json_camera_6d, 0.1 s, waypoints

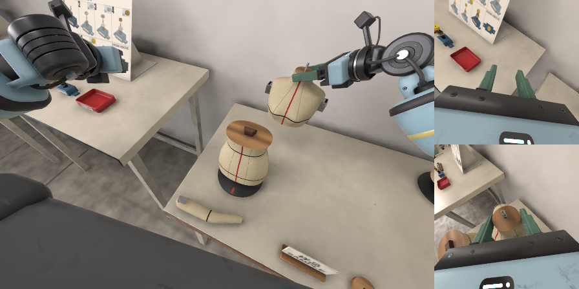R 245 -199 494, -52 -18 83, 79 -48 39, 56. L -275 -208 470, -10 -30 95, 99 -7 8, 42. Base. Head 17 51. Camera 597, 0 -62 -78
{"right": {"position": [0.245, -0.199, 0.494], "rotation": [-0.329, -0.858, -0.395, 0.788, -0.480, 0.385], "gripper": 0.056}, "left": {"position": [-0.275, -0.208, 0.470], "rotation": [-0.040, -0.953, -0.301, 0.994, -0.069, 0.084], "gripper": 0.042}, "base": [0.000, 0.000, 0.000], "head": [0.291, 0.897]}

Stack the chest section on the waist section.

{"right": {"position": [0.244, -0.202, 0.490], "rotation": [-0.330, -0.856, -0.399, 0.788, -0.482, 0.382], "gripper": 0.046}, "left": {"position": [-0.276, -0.209, 0.467], "rotation": [-0.055, -0.951, -0.304, 0.994, -0.081, 0.073], "gripper": 0.042}, "base": [0.000, 0.000, 0.000], "head": [0.291, 0.897]}
